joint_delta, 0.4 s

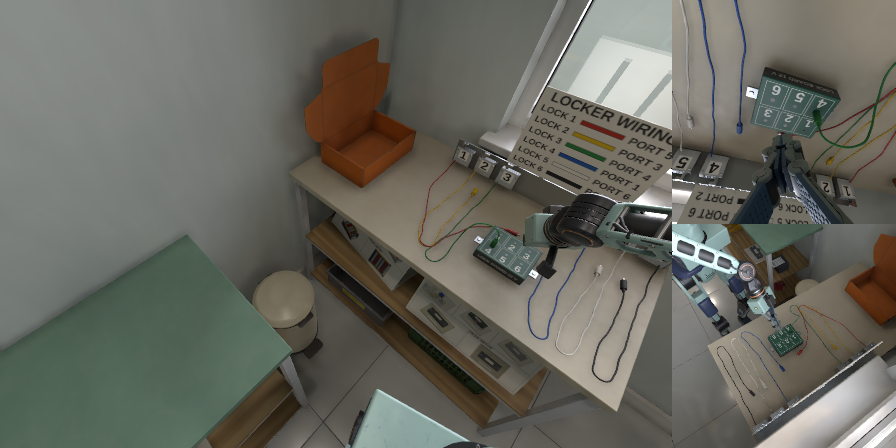R joints 53 59 61 117 -112 39 61, 602 -38 914, 53 -1 -85, -26 95 -17, 0. Torso joints 409. Base. Camera -14 171 1539, 55 29 -78, 47 -88 0

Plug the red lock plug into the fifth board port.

R277559481154837786105515 B500500500
